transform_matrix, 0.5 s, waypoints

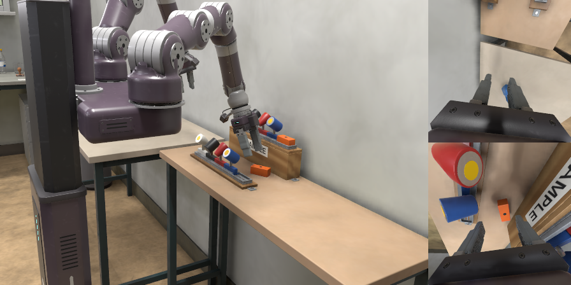R 489 15 87, 18 -33 -93, 89 46 1, 68. L 445 442 240, 28 19 -94, -96 2 -28, 37. Base. Camera -289 -1058 507, 48 83 -29, 87 -50 3
right matrix: -0.423 0.889 0.176 0.489 0.825 0.459 -0.330 0.015 -0.374 0.005 -0.927 0.087; gripper: 0.068
left matrix: 0.033 -0.960 0.277 0.445 -0.982 0.021 0.189 0.442 -0.187 -0.278 -0.942 0.240; gripper: 0.037
base: 0.000 0.000 0.000

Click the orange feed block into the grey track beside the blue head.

right matrix: -0.428 0.885 0.182 0.500 0.821 0.465 -0.331 -0.006 -0.377 0.008 -0.926 0.027
